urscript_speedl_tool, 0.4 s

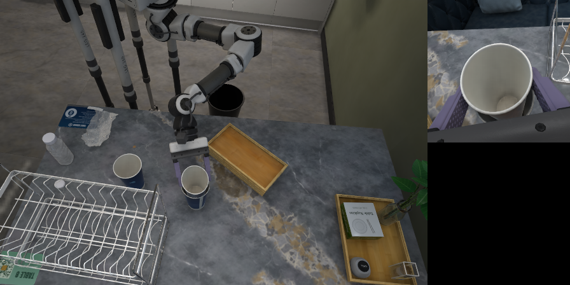R -30 767 362, 19 59 -79, -97 1 -23, 75. Base. Camera 1704, 3 84 54, 100 -4 0

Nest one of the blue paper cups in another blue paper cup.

speedl(in_tool([-0.034, 0.001, 0.025, 0.00, 0.00, 0.00]), a=5)
rq_move(22)
set_base([0.000, 0.000, 0.000])
